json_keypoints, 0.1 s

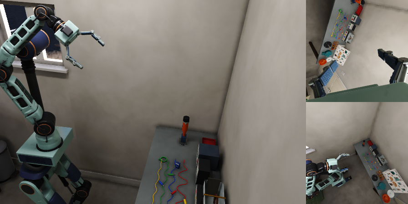R 347 13 781, 79 -11 -61, 52 66 55, 138. Base. Camera 732 -990 1186, -8 85 -52, 99 12 4
{"arm": {"points": [252.2, 26.9, 853.4, 305.8, -38.8, 737.4, 387.4, 65.5, 823.6]}, "base": [0.0, 0.0, 0.000]}

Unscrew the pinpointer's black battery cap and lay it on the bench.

{"arm": {"points": [297.0, 50.2, 837.2, 339.6, -6.4, 712.1, 432.4, 83.7, 802.9]}}
